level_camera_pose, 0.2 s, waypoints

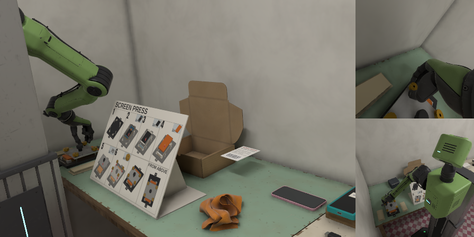R -464 475 1533, 3 100 5, 58 -5 81, 23, tips 16 29 124, 24 67 125, 7 68 125, -10 43 56. Base. Camera 528, -3 26 97, 99 10 0
R384619633503600505558495581023t500500500i500500500m500500500r500500500 B500500500

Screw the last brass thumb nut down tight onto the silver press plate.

R384619633500600503510497600023t499501500i500501500
